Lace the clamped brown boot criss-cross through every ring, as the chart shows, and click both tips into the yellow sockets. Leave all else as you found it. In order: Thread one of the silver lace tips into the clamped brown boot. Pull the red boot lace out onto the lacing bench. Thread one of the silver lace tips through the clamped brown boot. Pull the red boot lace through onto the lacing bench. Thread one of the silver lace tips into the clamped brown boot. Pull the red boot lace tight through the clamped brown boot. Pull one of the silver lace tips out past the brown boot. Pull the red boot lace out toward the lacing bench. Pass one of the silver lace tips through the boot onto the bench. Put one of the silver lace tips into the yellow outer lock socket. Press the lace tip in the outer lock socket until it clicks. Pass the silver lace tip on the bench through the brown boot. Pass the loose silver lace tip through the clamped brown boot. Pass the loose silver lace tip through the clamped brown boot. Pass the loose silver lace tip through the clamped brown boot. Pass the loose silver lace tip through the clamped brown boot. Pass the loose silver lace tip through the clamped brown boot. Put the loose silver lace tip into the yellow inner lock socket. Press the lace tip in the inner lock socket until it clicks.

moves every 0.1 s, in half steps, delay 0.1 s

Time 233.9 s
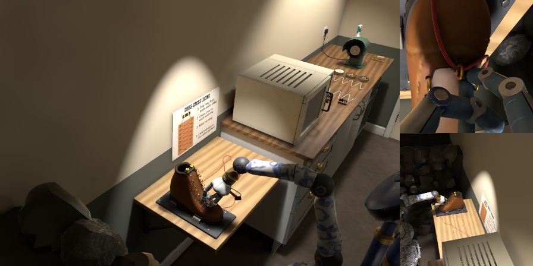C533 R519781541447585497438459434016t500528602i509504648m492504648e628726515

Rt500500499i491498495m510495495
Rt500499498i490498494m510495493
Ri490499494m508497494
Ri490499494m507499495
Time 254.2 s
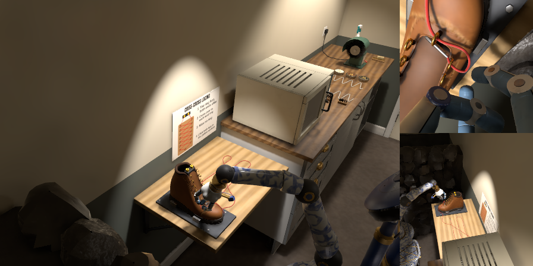C533 R514776532471591528438504422024t500529602i514508646m486508646e613730510

hold
R500500500
hold
R500500502
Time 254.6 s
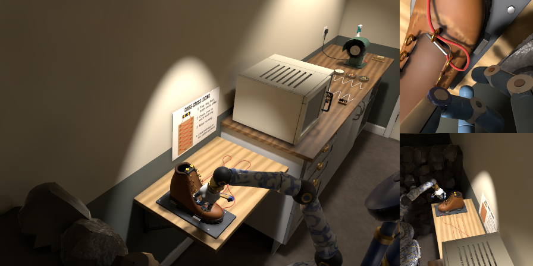C533 R513776532473591531438508422024t500528602i514508646m486508646e610731509

R505502511499498502500
R508508519497496503500
R507512521497496503500
R502516518497496503500
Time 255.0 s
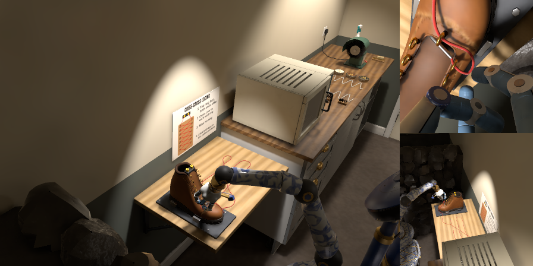C533 R514777534471591529440506421024t500528602i514508646m486508646e612730510

R499518513
R497516507
R497510503
hold
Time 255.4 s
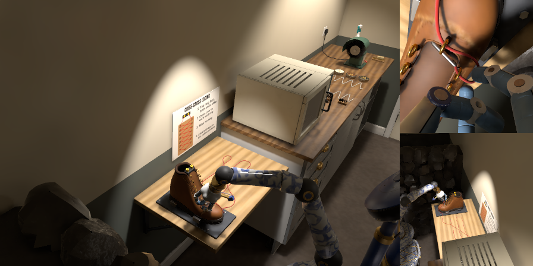C533 R514780537470591528440505420024t500528602i514508646m486508646e613730511

hold
hold
Ri492496498m508495498
hold
Ri492496498m508495498
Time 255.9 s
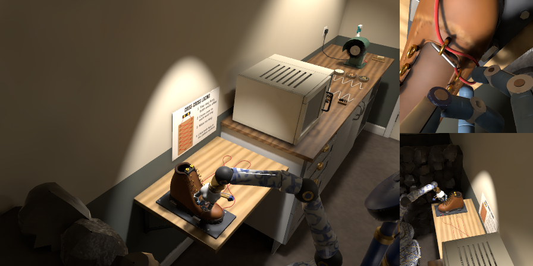C533 R514780537470591528440505420023t500528602i513507646m487508646e613730511

Ri493496497m507496497
hold
hold
Rt500499498
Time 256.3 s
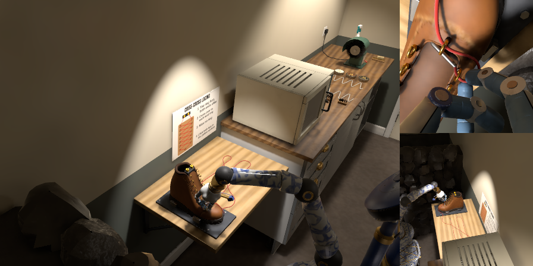C533 R514780537470591528440505420014t500528603i508503645m492503645e613730511

hold
Rt500499498
Rt500500498
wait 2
R497498497t500500501
R495496495
R495496495t500500502
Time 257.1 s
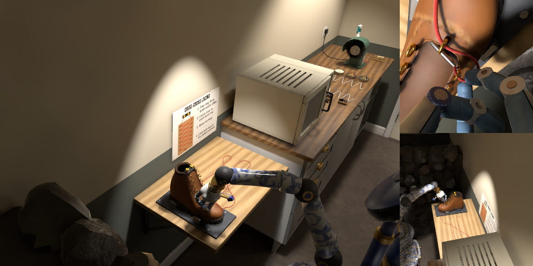C533 R513780536470591528441505420013t500528600i508502645m492502645e613730511

R495496495i495499498
R494496493t500500499
R494498493t500499498
Rt500499498
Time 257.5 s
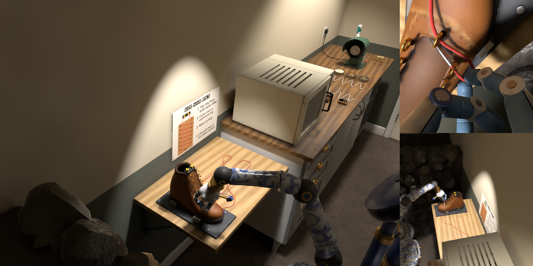C533 R512779535470591528440505420013t500528600i507502645m492502645e612731511

hold
hold
R500500498
R499500494t500501501
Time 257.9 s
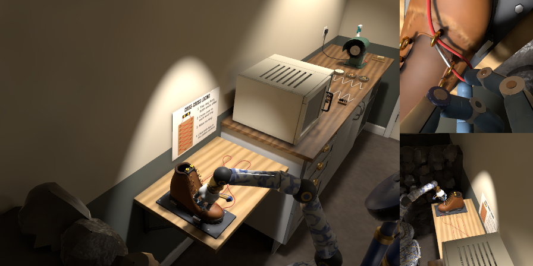C533 R512779535470591528440505420012t500527599i507502645m492502645e611731511

R497500495
R497500495t500501502
R497500495
R496498493t500500499
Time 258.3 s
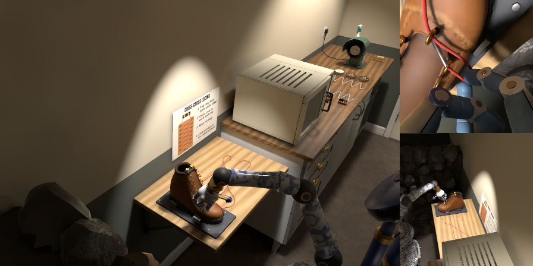C533 R511780534470591528440505420013t500528600i507502645m492502645e611731511

Rt500499498
hold
hold
R500502498
R501504498
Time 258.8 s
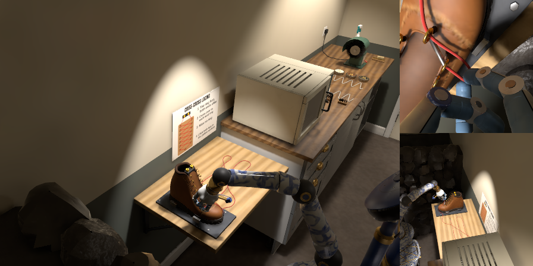C533 R511779533470591528440505420012t500527599i508501645m492501645e610731511

R501506496t500501501
R503506495
R503506497t500501502
R501506498i495501498
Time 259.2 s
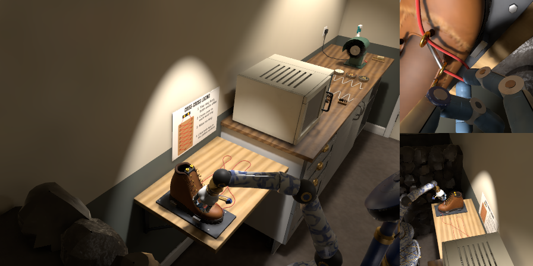C533 R511781533470591528440505420013t500528600i507500645m492501645e611731510

R500504498t500499499
Rt500499498
hold
hold
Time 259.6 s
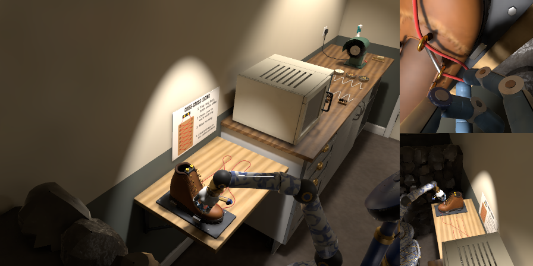C533 R512782533470591528440505420012t500527599i507500644m492501645e611731510

R503502497
R505502497
R507502496t500501501
R505502497t500501502
R507502496t500501502
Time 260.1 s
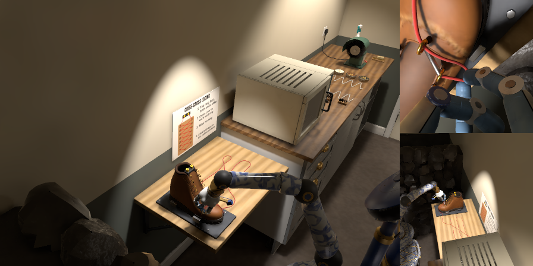C533 R513782532470591528440505420012t500527599i507500644m492500645e612730510

R507504496
R507504494t500499498
R505502495
hold
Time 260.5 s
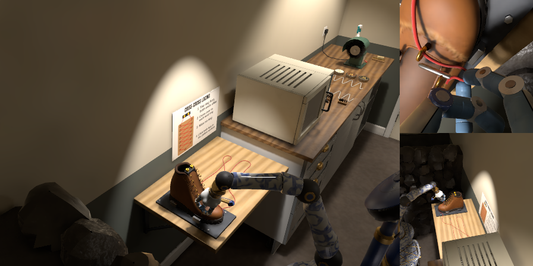C533 R514783531470591528440504420013t500528600i507501645m492501645e614729509

R502500501
hold
Rt500500501
hold
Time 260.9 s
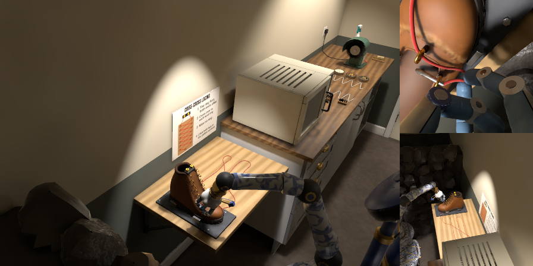C533 R514783531470591528440505420012t500527598i507501645m492501645e614729509

R500498502t500501502
Rt500501502
R499498504
R499498504t500500498
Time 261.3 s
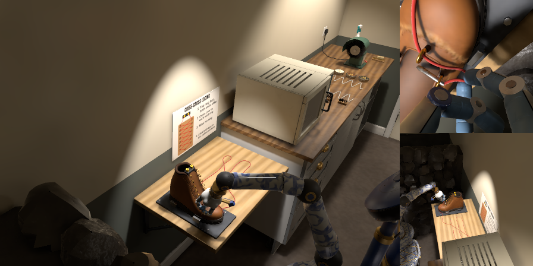C533 R514783531470591528440505420013t500528600i507501645m493501645e614729509

Rt500499498
Rt500499498
hold
hold
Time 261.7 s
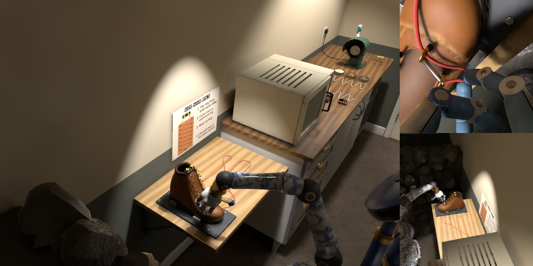C533 R514783532470591528440505420012t500527599i507501645m492501645e614729509

Ri504505502m496505502
Rt500501501
Rt500501502i504505502
Rt500501502
Rm499501500
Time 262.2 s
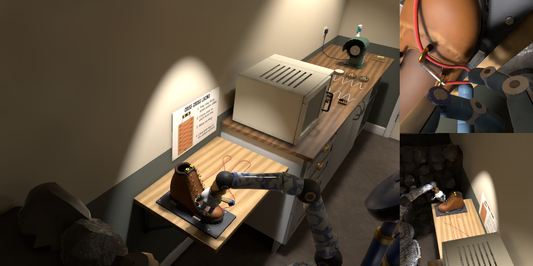C533 R514783532470591528440505420019t500528600i511506646m489506647e614729509

Rt500499498
hold
hold
hold
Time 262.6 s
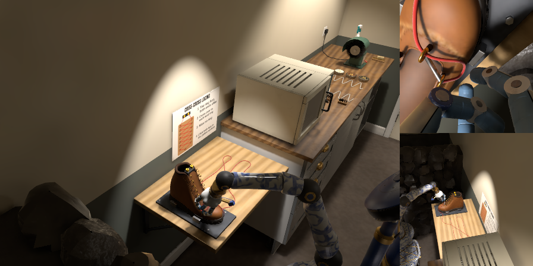C533 R514783532470591528440505420020t500527599i511507647m489506647e614729509

hold
R504490499t500501503
R507482496498500500500
R508478500493496504500t500501503
R510482508485492508500t500501502
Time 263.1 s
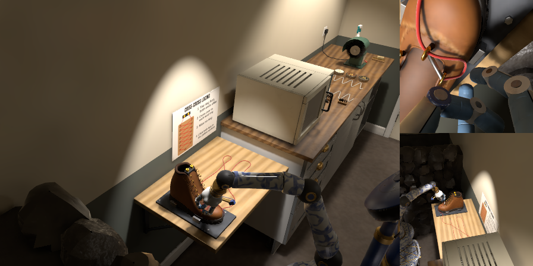C533 R515781532470591527440504420020t500528601i512507647m488506647e615729509

R515488519472488513500e537494526
R517490527463484519500t500500499
R516492535458480524500
R516492531460480524500
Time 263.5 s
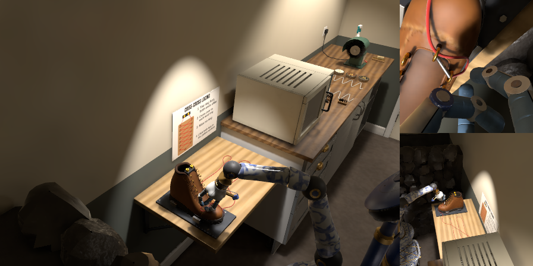C533 R517778534461591509447485416021t500529602i512507647m488507647e622727513

R512494524470486519500
R508494515480492513500
R504496507489496507500t500500501
R501500504
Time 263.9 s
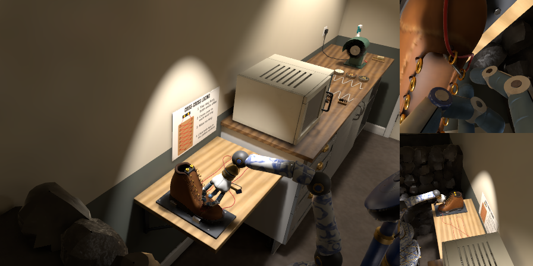C533 R519776539449585485460461417021t500528601i512507647m488507647e628728520

hold
Rt500500501
Ri499499500m501499500
Rt500500499
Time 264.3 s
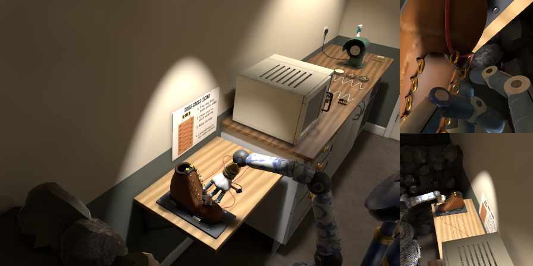C533 R519776539448584483461459418021t500528602i512507647m488507647e628728521

Rt500500498
Rm501500500
hold
Rt500500501
hold
Rt500500502
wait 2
R500500500500504500500
R500502502500508500500t500500499
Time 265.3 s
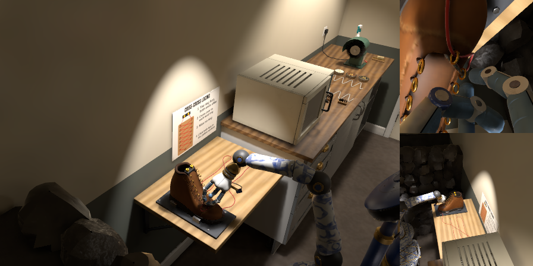C533 R519776539448584483460459418019t500528603i511506647m490506647e628728521

R502504501502518501500t500500498
R504506501503526503500
R504506501503530503500
R503508503501530504500
